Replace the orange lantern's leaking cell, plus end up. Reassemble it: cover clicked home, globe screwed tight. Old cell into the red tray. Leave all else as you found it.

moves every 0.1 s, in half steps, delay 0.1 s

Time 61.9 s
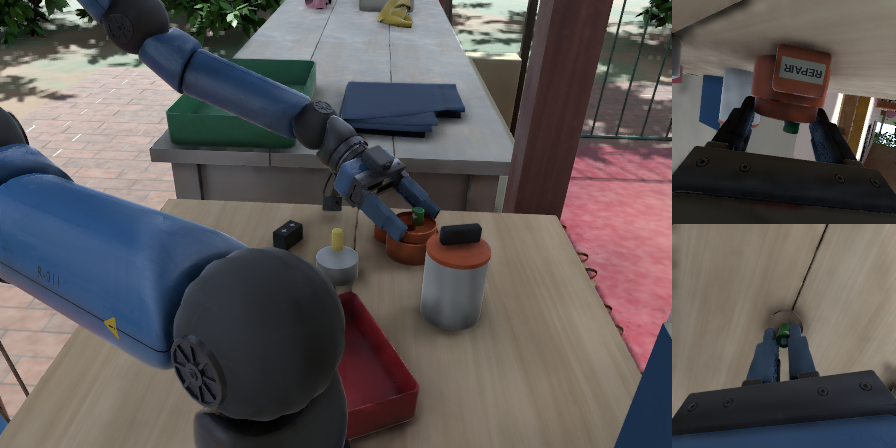C530 R495597286510598482411500454016e427540346 L529600422564538433572500569064e423541476

R511442509
R521436526502508498500
R537438550504522496500
R547446569507536495500
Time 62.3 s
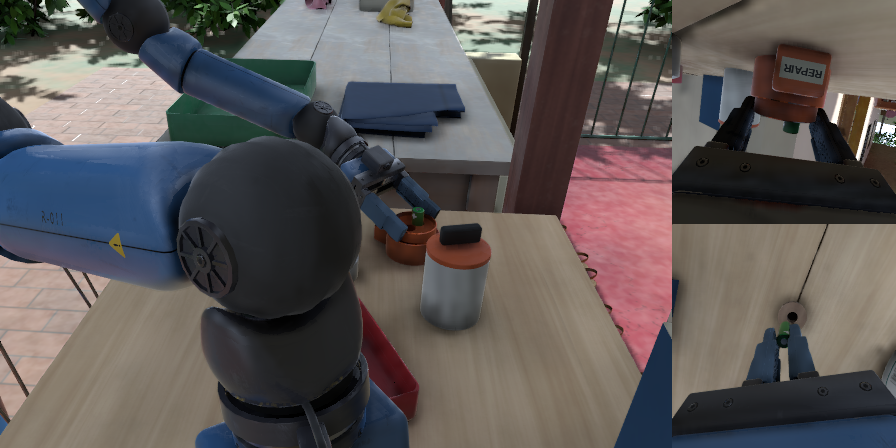C530 R498584290510598482409502458015e429540347 L529600422564538433572500569064e423541476

R550454580509548493500
R549460586513562489500
R547462588515574488500
R543466589515586488500
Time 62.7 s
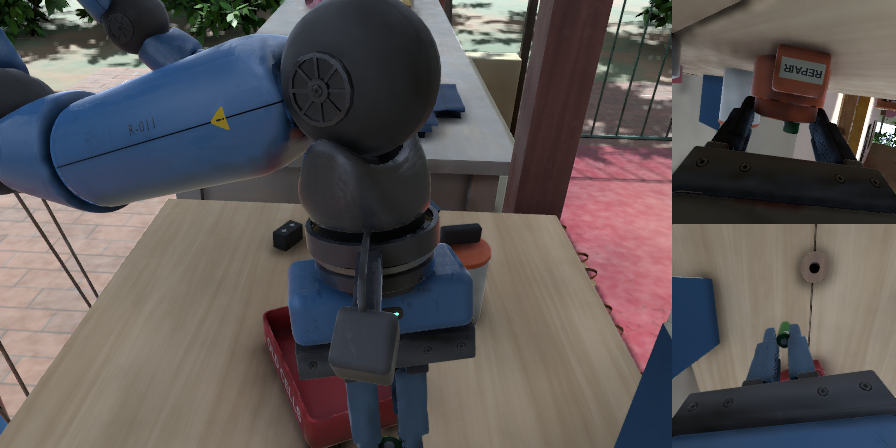C530 R508573308510598485401510498015e434538352 L529600422564538433572500569064e423541476

R540472591517594488500
R539476589519598488500
R535478586519600490500
R531480584519600492500
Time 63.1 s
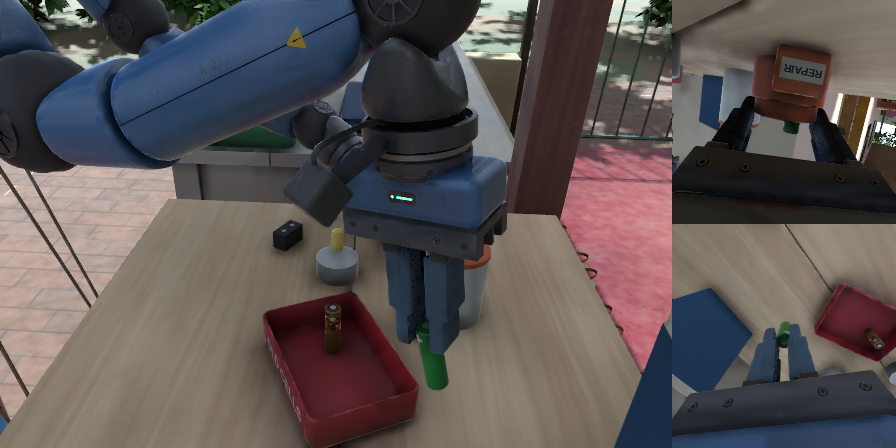C530 R516566328511599490425515565015e439537359 L529600422564538433572500569064e423541476

R529484582519600492500
R527486581521602492500
R525488581521600494500
R521488581521600496500
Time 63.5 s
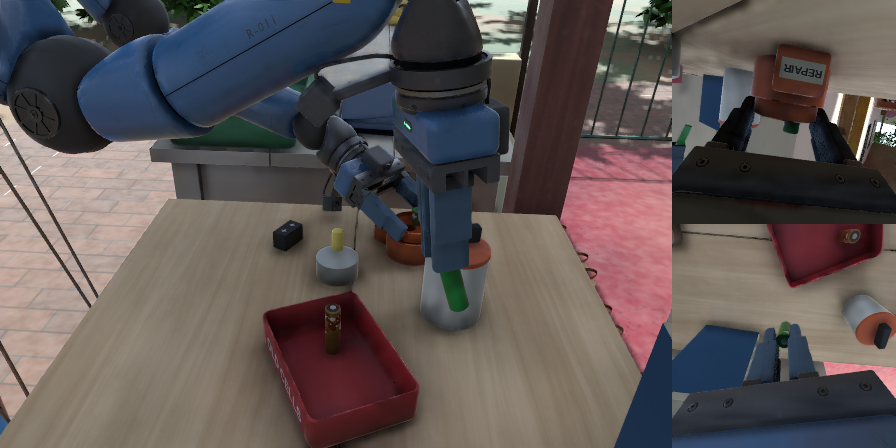C530 R522562347512599496492505600015e443535366 L529600422564538433572500569064e423541476

R519490581520602498500
R519490583520602498500
R519492585520600500500
R517496586522600502500
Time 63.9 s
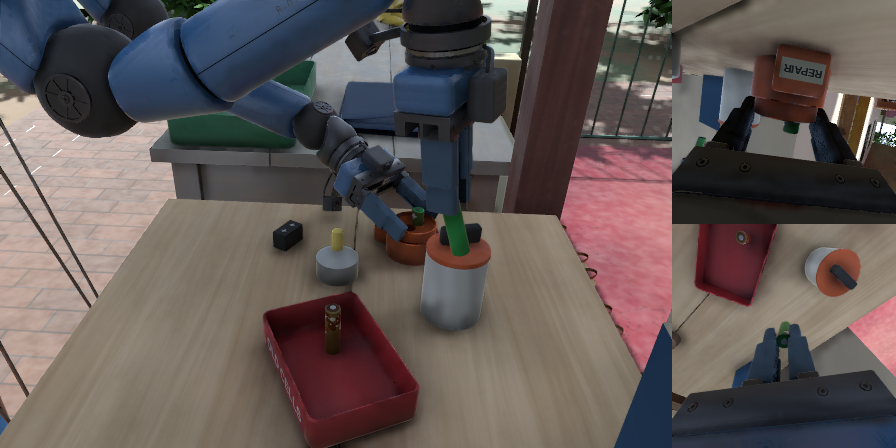C530 R525559365513599501563491577015e446534373 L529600422564538433572500569064e423541476

R514498590522600502500
R512502594522600504500
R509504600521600506500
R507510601521596506500
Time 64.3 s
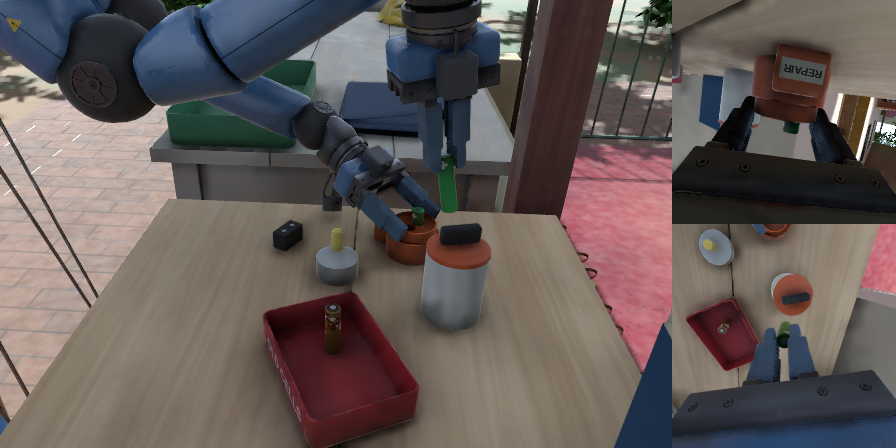C530 R527559386513599507598486511015e447534380 L529600422564538433572500569064e423541476

R505516603519588506500
R501524603519578508500
R499534599517568508500
R497550586511554505500
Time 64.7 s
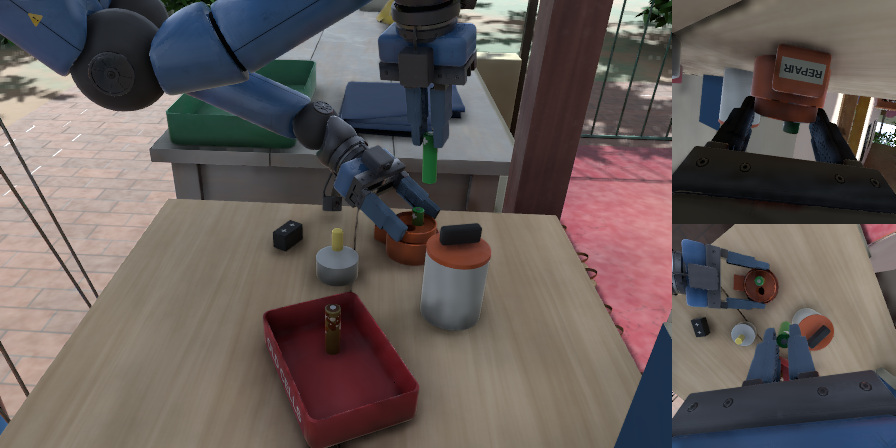C530 R527562409514598512586494449015e446534390 L529600422564538433572500569064e423541476

R494564570508538505500
R497566546506524503500
R500556522504512500500
R501536506502504500500
